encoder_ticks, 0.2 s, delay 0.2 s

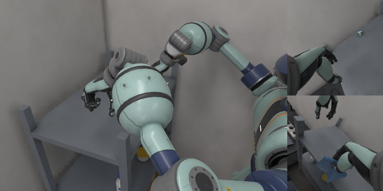R joints 124 25 -90 99 95 -81 57, 505 -8 486, -9 -4 -100, 94 33 -10, 0, tips 16 43 122, 23 56 125, 5 54 123, -10 43 56. L joints 121 41 -89 91 -96 83 -133, 607 194 523, 5 -1 -100, -100 5 -5, 53, tips 15 -13 125, 24 -80 125, 6 -81 125, -10 -40 66. Torso joints 483. Camera 284 659 911, 31 -79 -52, -93 -37 0
3453,2330,1021,3173,3133,1126,2698,0,16,43,122,23,56,125,5,54,123,-10,43,56,3423,2520,1035,3080,955,2992,537,53,15,-13,125,24,-80,125,6,-81,125,-10,-40,66,483

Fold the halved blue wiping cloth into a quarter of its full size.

3512,2353,988,3297,3138,1066,2957,0,18,63,113,21,44,120,5,45,119,-10,43,56,3423,2519,1035,3078,955,2991,535,53,15,-13,125,24,-80,125,6,-81,125,-10,-40,65,483
